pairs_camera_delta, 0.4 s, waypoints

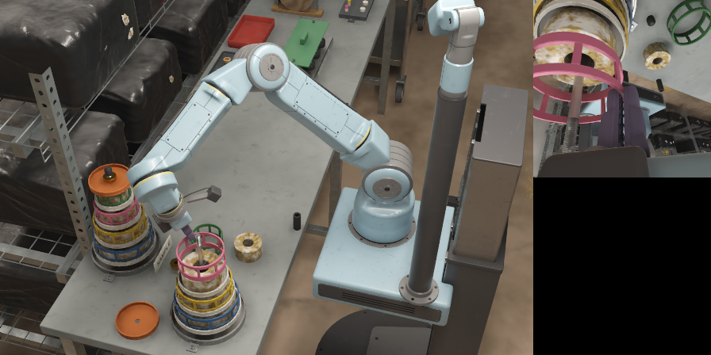R -166 120 1581, 30 60 74, -46 -59 66, 2. Base. Camera 1382, -3 -74 -68

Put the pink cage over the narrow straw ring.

position x=-1 y=+4 z=+3 rotation rx=+0.9 ry=-0.8 rz=+0.2 grip=-2 | base forward=+0 left=+0 turn_left=+0.0
